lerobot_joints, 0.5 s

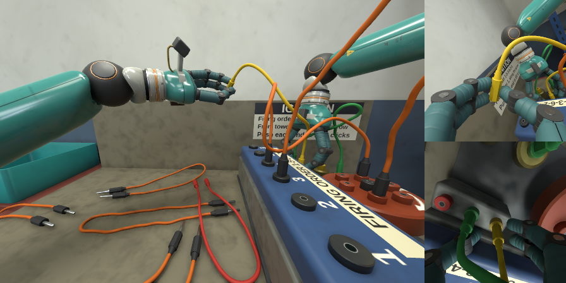R joints 93 63 -84 76 -71 80 5, 539 -271 932, -9 15 -98, -91 -42 2, 34, tips 0 -27 145, 12 23 146, -12 26 147. L joints 55 29 -27 99 86 -31 24, 558 -70 1118, 38 -92 4, -74 -33 -58, 8, tips 0 13 145, 12 -11 147, -12 -14 146. Torso joints 470. Base. Head -4 13. Camera 200 -8 1072, 97 -7 -23, -7 -100 0
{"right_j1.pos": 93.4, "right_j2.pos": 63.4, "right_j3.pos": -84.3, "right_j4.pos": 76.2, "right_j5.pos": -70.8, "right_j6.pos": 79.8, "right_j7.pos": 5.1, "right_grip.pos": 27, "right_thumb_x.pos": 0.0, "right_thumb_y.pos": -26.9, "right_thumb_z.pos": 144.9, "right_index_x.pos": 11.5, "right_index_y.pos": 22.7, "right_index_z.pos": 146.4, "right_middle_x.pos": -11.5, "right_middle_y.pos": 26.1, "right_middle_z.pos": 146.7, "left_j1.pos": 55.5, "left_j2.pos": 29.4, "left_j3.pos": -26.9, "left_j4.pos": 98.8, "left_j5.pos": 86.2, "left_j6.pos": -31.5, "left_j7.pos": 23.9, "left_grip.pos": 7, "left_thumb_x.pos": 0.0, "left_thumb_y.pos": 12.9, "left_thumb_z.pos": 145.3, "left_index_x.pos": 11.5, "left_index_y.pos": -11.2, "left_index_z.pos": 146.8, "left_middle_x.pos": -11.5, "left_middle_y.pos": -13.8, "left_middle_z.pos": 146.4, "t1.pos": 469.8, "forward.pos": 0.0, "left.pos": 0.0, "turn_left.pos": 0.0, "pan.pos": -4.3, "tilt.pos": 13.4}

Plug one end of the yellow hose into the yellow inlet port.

{"right_j1.pos": 97.1, "right_j2.pos": 65.1, "right_j3.pos": -82.8, "right_j4.pos": 75.2, "right_j5.pos": -69.2, "right_j6.pos": 85.2, "right_j7.pos": 4.0, "right_grip.pos": 29, "right_thumb_x.pos": 0.0, "right_thumb_y.pos": -32.1, "right_thumb_z.pos": 146.7, "right_index_x.pos": 11.5, "right_index_y.pos": 21.9, "right_index_z.pos": 146.4, "right_middle_x.pos": -11.5, "right_middle_y.pos": 21.2, "right_middle_z.pos": 146.4, "left_j1.pos": 55.5, "left_j2.pos": 29.4, "left_j3.pos": -26.9, "left_j4.pos": 98.9, "left_j5.pos": 86.1, "left_j6.pos": -31.5, "left_j7.pos": 24.0, "left_grip.pos": 0, "left_thumb_x.pos": 0.0, "left_thumb_y.pos": 2.7, "left_thumb_z.pos": 141.2, "left_index_x.pos": 11.5, "left_index_y.pos": -1.2, "left_index_z.pos": 142.8, "left_middle_x.pos": -11.5, "left_middle_y.pos": -5.0, "left_middle_z.pos": 143.5, "t1.pos": 469.8, "forward.pos": 0.1, "left.pos": 0.2, "turn_left.pos": 0.1, "pan.pos": -4.3, "tilt.pos": 13.4}
